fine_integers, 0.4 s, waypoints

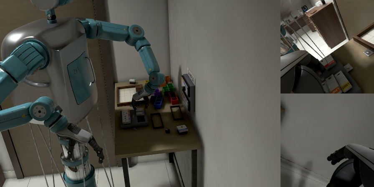R 276 -391 237, 0 0 -100, 100 0 0, 96, tips 15 -12 123, 21 106 124, 4 106 125. L 309 286 61, -4 20 -98, 95 30 2, 31, tips 15 -15 124, 15 -78 125, 6 -44 73. Base. Camera 683 -1116 841, -23 87 -43, 97 21 -8
27636,-39082,23658,22197,22227,-4,9600,1502,-1199,12308,2122,10561,12426,404,10631,12534,30911,28648,6106,-17668,-24056,-2016,3070,1538,-1509,12426,1533,-7789,12549,605,-4369,7268,0,0,0

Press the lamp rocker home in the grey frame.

27642,-39070,23676,22200,22224,-10,9600,1500,-1198,12309,2123,10560,12426,403,10630,12534,33295,29336,6006,-18829,-25566,-692,3059,1521,-1524,12427,1539,-7737,12548,606,-4379,7432,-24,35,1
